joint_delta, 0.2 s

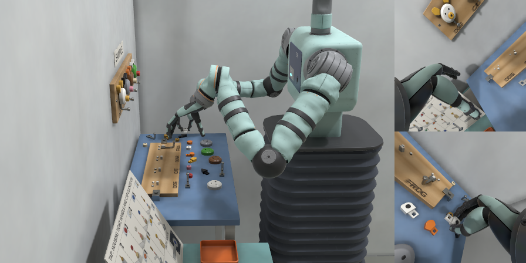R joints 6 41 -8 101 48 -73 44, 449 -375 899, 0 0 -100, 100 -10 0, 15, tips 12 22 105, 20 50 105, 6 51 105. L joints 33 33 -21 127 79 -139 98, 433 176 1094, 0 0 -100, -100 0 0, 81, tips 13 10 103, 18 -89 104, 3 -90 105. Torso joints 371. Base. Camera 410 1533 1639, -1 -93 -37, -100 1 -1

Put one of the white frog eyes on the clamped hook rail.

R596529430399638578272485t502514496i499495498m500495498 L500500500501501499501500 B500500500
